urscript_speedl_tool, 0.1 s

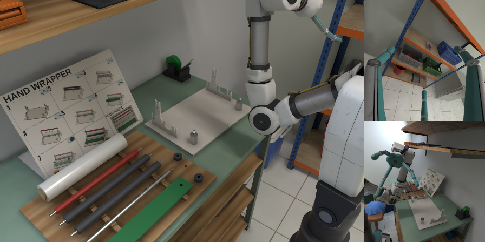R 486 344 1017, 77 32 55, 61 -15 -78, 175, tips 0 -96 200, 83 48 200, -83 48 200. Base. Camera 1616, 1 62 79, 100 -1 0

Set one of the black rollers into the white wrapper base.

speedl(in_tool([0.001, -0.005, -0.034, 0.00, 0.00, 0.00]), a=5)
rq_move(0)
set_thumb([0.000, 0.000, 0.000])
set_index([0.000, 0.000, 0.000])
set_middle([0.000, 0.000, 0.000])
set_base([-0.035, 0.249, -0.01])
